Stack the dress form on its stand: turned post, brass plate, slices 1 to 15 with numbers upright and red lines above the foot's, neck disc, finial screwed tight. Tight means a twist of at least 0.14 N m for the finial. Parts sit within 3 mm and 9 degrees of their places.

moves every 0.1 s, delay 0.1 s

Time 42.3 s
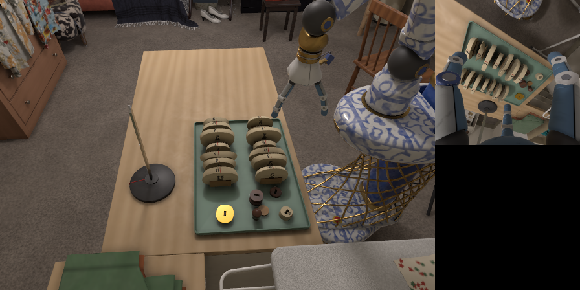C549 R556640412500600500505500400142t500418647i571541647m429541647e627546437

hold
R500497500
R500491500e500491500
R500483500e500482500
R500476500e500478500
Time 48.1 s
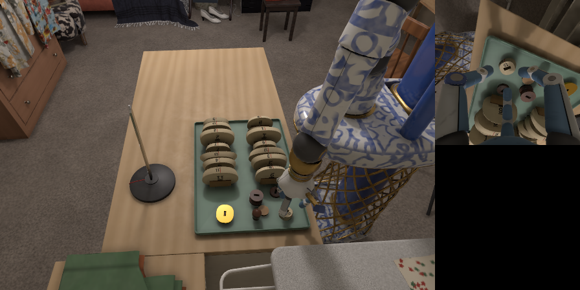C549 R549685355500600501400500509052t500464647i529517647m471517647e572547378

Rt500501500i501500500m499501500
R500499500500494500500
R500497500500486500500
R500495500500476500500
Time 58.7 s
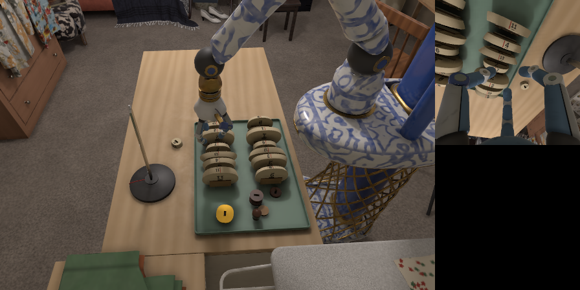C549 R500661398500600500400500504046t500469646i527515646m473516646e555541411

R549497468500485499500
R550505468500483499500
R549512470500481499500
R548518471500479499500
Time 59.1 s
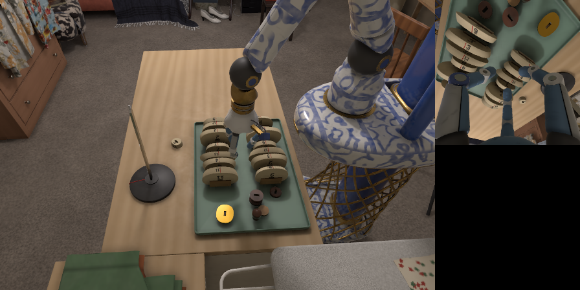C549 R522664385499600501403500477046t500469646i527515646m473516646e565536407

R547524473500478499500
R545528475500479499500
R540531478500480499500
R530530484499484500500
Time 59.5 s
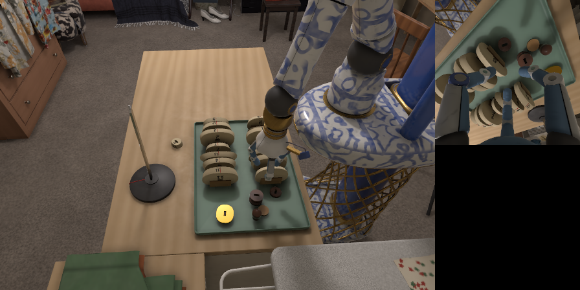C549 R540676375500600501414501449046t500469646i527515646m473516646e566539398

R519529490499490500500
R510522495500495499500
R504513498
R501506500499500500500
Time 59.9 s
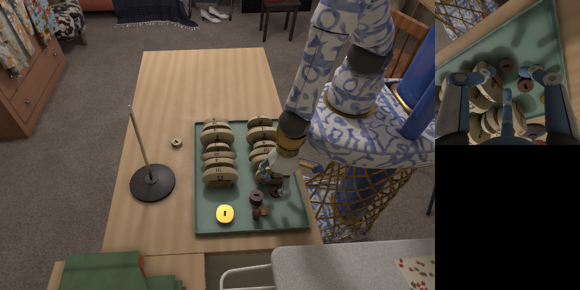C549 R544685373501600501418501443046t500469646i527515646m473516646e562545391

hold
hold
R500500500
hold
R499503500
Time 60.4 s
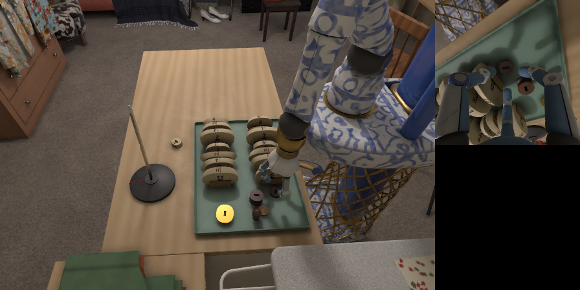C549 R544685373500600500418500443046t500469646i527515646m473516646e561545391

R499507501
R499513501
R499518501
R499520501
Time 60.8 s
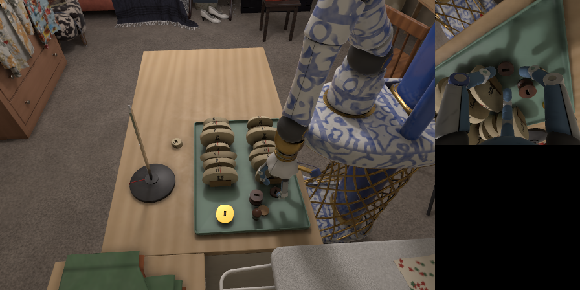C549 R543691373501600500418501443046t500469646i527515646m473516646e558549387

R500518501
R500514500
R500509500
R500505501
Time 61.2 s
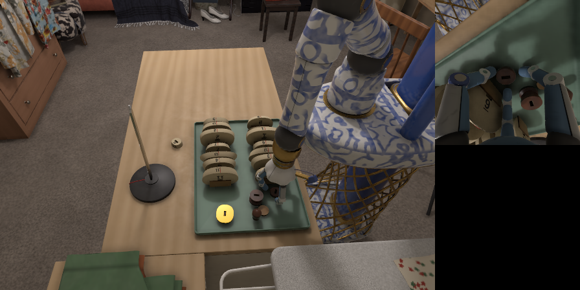C549 R543697373500600500418501443046t500469646i527515646m473516646e555554384

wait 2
Ri500501501m499500501
hold
Rt500505501i496498501m503498501
Rt500510500i491495500m508495500
Rt500512500i489494500m510494500
